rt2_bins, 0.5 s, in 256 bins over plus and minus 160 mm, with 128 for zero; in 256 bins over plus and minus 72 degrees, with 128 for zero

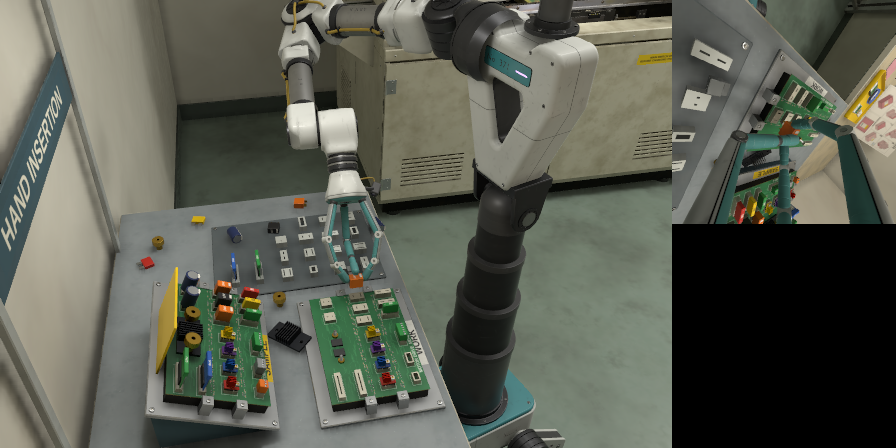R 332 -33 75, 21 64 -74, 19 72 67, 26, tips 0 19 187, 17 10 200, -17 10 201. Base. Camera 758 748 892, -35 -71 -61, -89 45 -1

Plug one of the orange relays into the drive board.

0 127 128 126 128 128 128 239 128 128 128 128 128 128 128 128 128 128 128 128
